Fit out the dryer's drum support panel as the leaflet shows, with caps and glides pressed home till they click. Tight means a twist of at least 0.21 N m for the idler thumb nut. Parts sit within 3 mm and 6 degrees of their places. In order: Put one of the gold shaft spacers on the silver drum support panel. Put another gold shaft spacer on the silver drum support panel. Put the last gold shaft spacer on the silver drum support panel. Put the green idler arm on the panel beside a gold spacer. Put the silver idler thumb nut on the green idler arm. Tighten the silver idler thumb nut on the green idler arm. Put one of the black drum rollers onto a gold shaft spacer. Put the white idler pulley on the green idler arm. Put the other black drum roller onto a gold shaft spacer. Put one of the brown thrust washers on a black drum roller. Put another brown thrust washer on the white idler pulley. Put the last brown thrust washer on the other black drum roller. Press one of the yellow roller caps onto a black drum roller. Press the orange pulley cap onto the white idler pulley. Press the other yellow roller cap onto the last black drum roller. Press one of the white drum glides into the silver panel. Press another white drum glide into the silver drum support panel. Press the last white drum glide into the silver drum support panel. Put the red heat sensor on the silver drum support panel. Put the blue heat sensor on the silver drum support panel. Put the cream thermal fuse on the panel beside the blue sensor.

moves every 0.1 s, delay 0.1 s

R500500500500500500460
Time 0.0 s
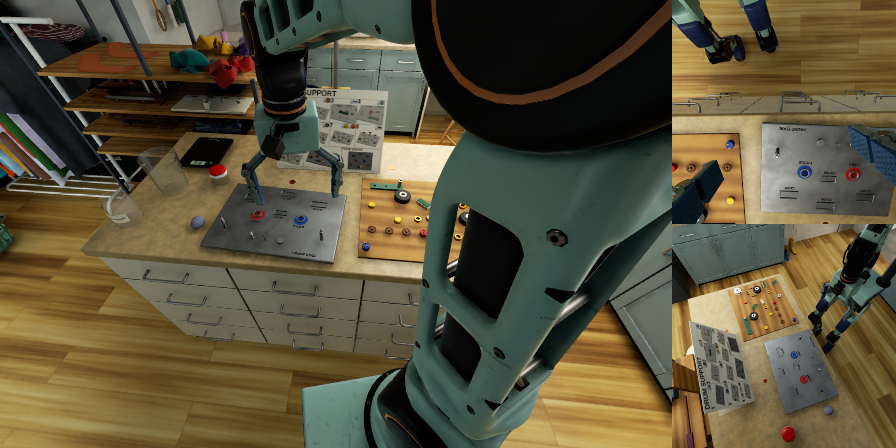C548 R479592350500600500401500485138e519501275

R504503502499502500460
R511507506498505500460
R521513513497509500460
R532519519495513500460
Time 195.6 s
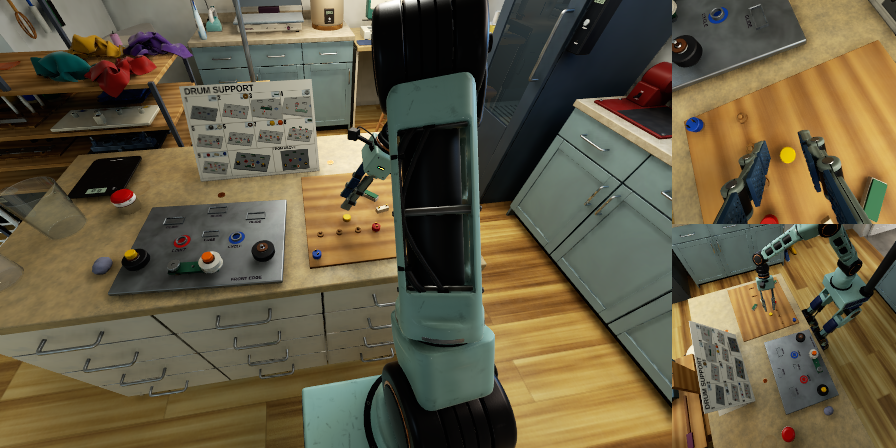C548 R506629390453588499499500600038e519520319

hold
R500500500
hold
R500500500
R501503499
R501508498500500501500
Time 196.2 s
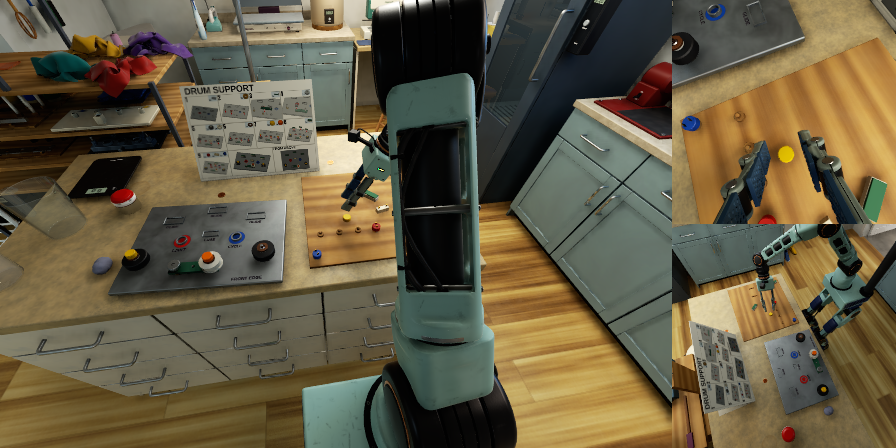C548 R507630390453588500499500600038e519520320

R500514498
R500518498
R500519498
R500518498
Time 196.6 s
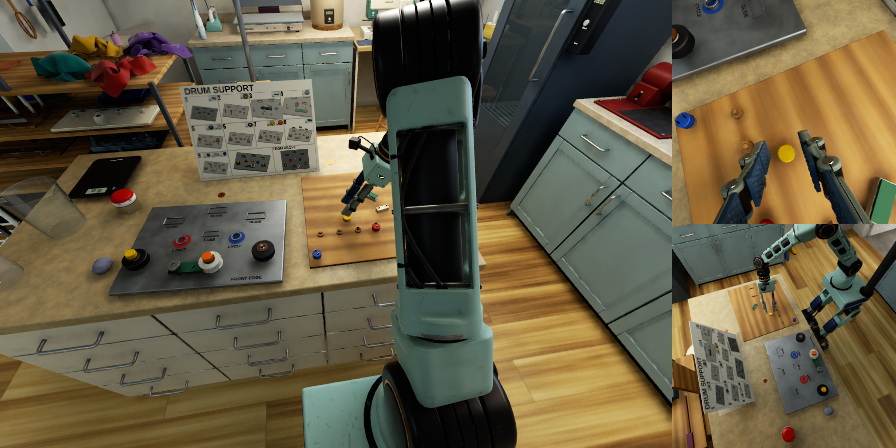C548 R507635389452588500499500600038e520522322

R500514499
R500511500
R500508500
R500505500
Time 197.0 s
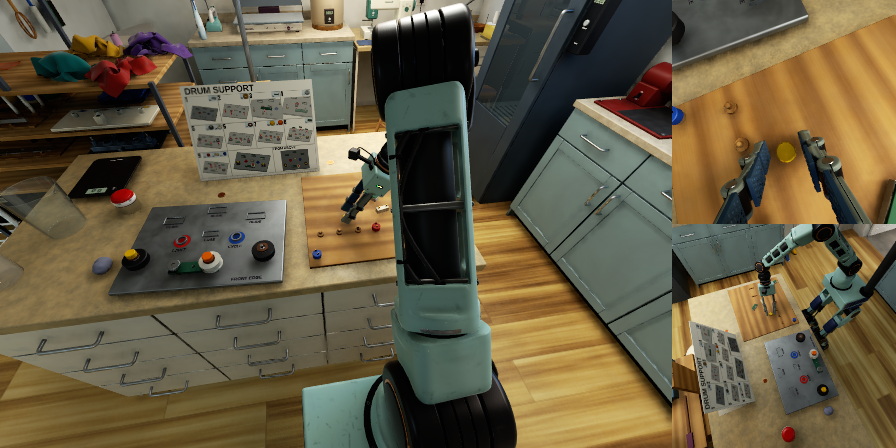C548 R507642389452588500499500600038e520525325

hold
hold
R500500500500500500477
hold
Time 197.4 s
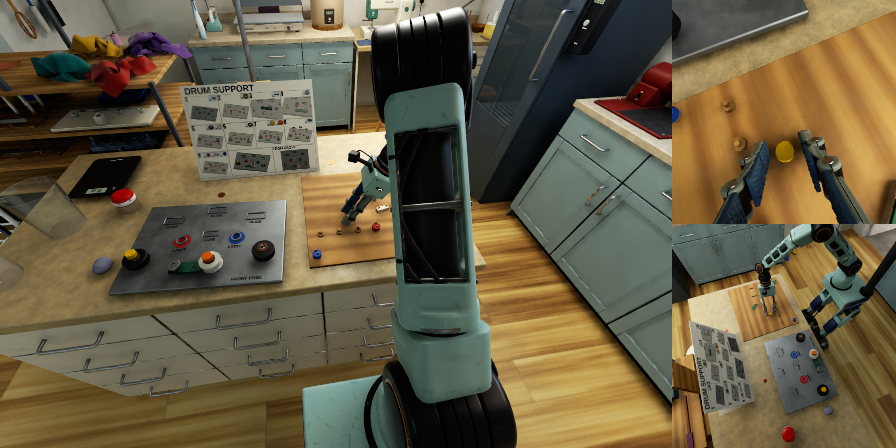C548 R507643389452588500499500600038e520525325

hold
hold
hold
hold
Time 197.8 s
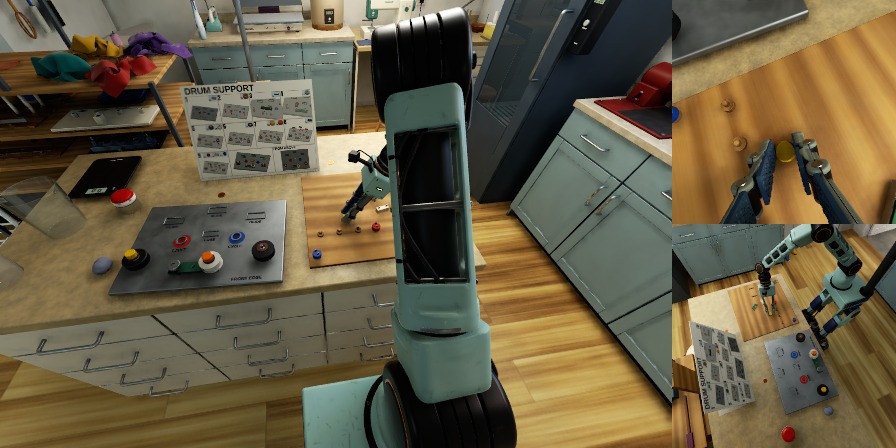C548 R507643389452588500499500600023e520525325

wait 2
R500492500
R498484499
R488477493
R477476485
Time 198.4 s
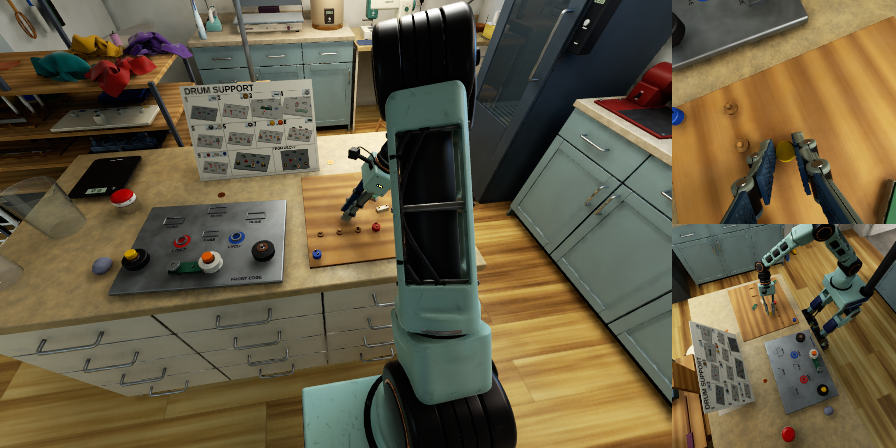C548 R506639389452588500499500600023e520523323

R467479479
R461485475
R458489473
R459491474
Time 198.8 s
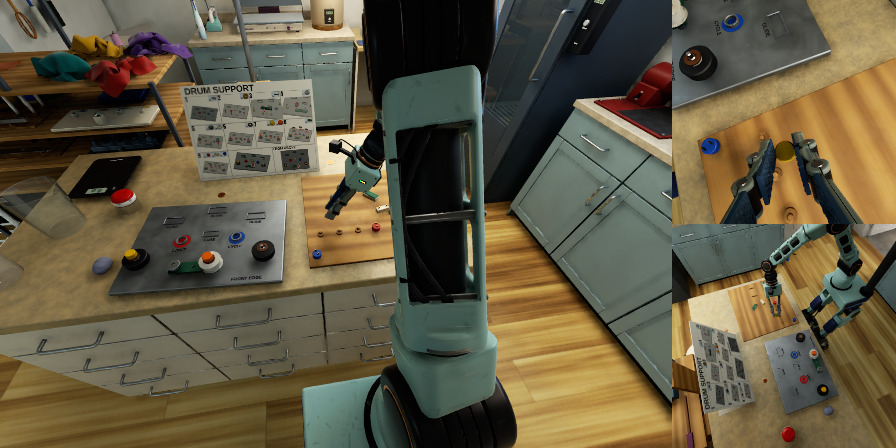C548 R493631380453588500499500600023e515515312

R459492474
R458491474
R458491473
R459491474
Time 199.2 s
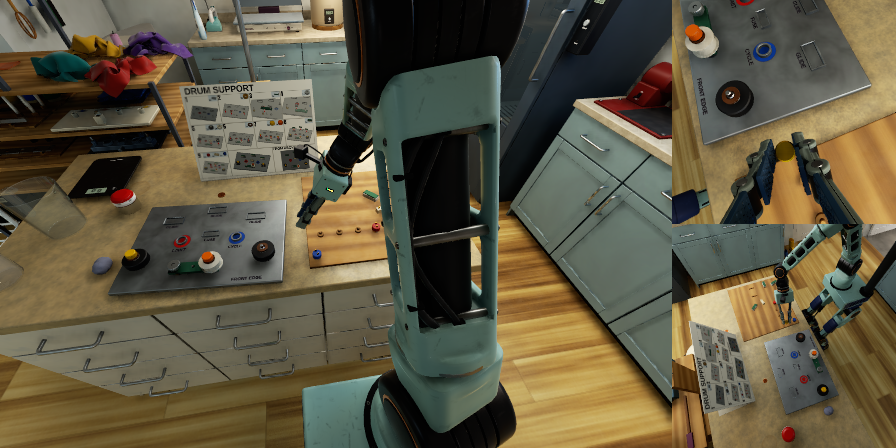C548 R475627368453588500499500600023e512509301

R462493477
R466495479499500501500
R472499482
R479503486
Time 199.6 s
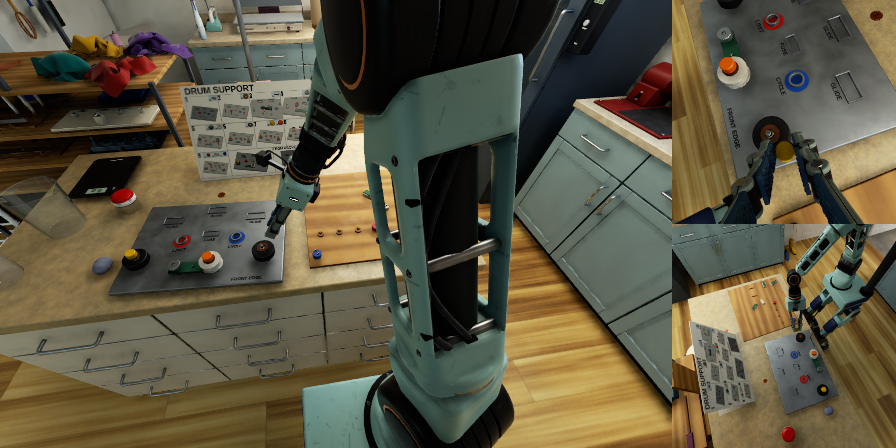C548 R458624358453588499499500600023e510507293

R487506492
R495507497
R499505499
hold
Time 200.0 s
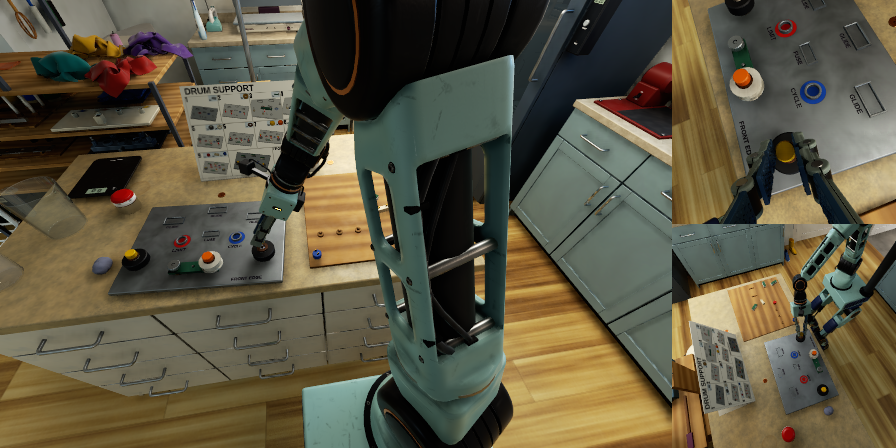C548 R452626353452588499499501600023e508507292

R500500500
hold
R500500500
R500502500
R500505500
R500506500
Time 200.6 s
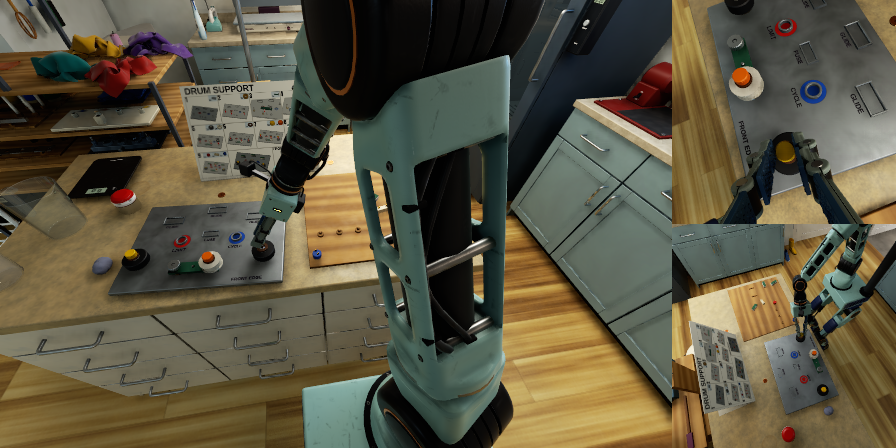C548 R451627353452588499499501600023e508507293

R500506500e495501500
R500505500
R500505500
R501506500
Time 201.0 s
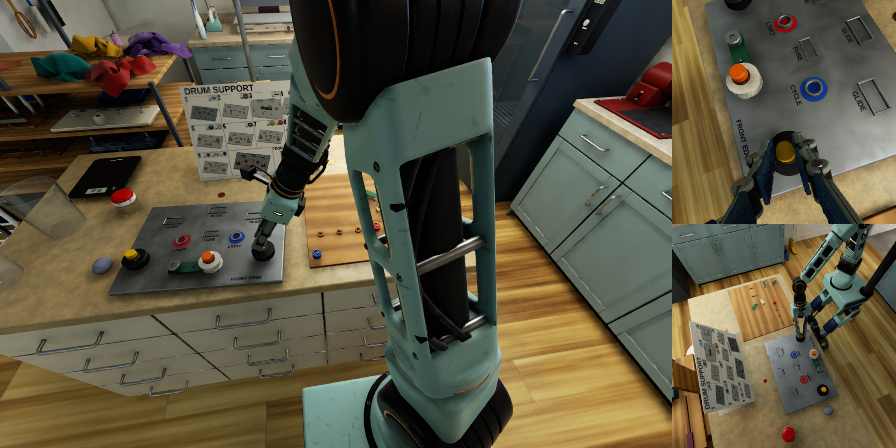C548 R451629353452588499499501600023e506508294

R500505500
R500504500
R500504500501500499500
R500505500
